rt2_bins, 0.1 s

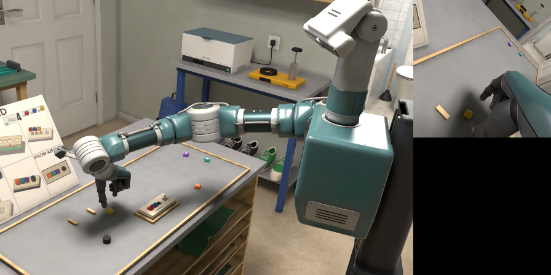R 614 -15 62, 0 -2 -100, 0 -100 2, 26, tips 15 19 124, 15 75 126, 6 44 74, -10 40 66, -22 39 59. Base. Camera 90 878 762, 25 -87 -43, -95 -31 8

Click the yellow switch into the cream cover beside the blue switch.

0 128 128 126 128 128 128 205 128 130 128 128 125 128 128 128 128 128 128 128 128 128 128 128 128 128
